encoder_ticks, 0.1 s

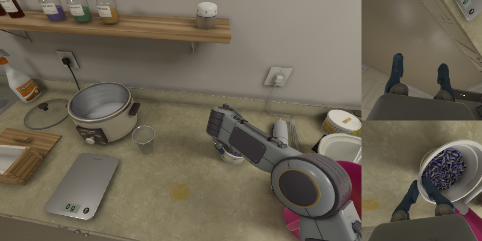R joints 121 8 25 58 60 -49 -50, 508 -276 71, 1 -16 -99, 7 -99 16, 3. L joints 156 -8 -64 97 -68 -63 4, 313 387 239, 0 0 -100, 0 -100 0, 72. Torso joints 543. Base. Camera 236 -23 595, 65 -20 -74, -29 -96 0
3423,2143,2329,2706,2731,1486,1479,3,3826,1952,1323,3156,1278,1331,2095,72,543,0,0,2048

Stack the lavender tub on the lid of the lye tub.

3425,2142,2329,2702,2736,1482,1474,0,3830,1954,1326,3152,1278,1326,2098,72,546,0,0,2048
